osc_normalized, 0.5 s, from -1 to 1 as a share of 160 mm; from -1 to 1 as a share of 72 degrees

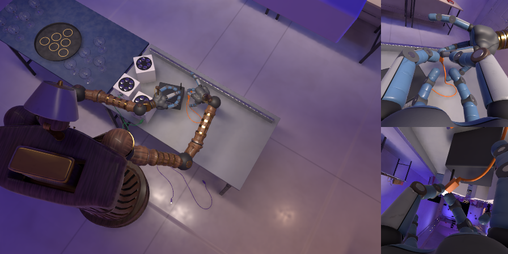R 711 -491 992, 50 60 -62, -52 78 34, 2, tips 0 -11 178, 117 0 177, 0 10 177, -116 0 177. L 624 -405 1056, 70 -67 -24, -10 -42 90, 34, tips 0 27 179, 27 0 179, 0 -27 179, -27 0 179. Base. Camera -277 -612 2877, 35 3 -93, 22 -97 5

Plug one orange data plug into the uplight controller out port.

[-0.141, 0.033, 0.271, 0.256, 0.013, -0.073, 1.00, 0.000, 0.000, 0.000, 0.000, 0.000, 0.000, 0.000, 0.000, 0.000, 0.000, 0.000, 0.000, 0.113, -0.194, -0.146, 0.000, 0.000, 0.000, 0.65, 0.000, 0.000, 0.000, 0.000, 0.000, 0.000, 0.000, 0.000, 0.000, 0.000, 0.000, 0.000, 0.000, 0.000, 0.000]
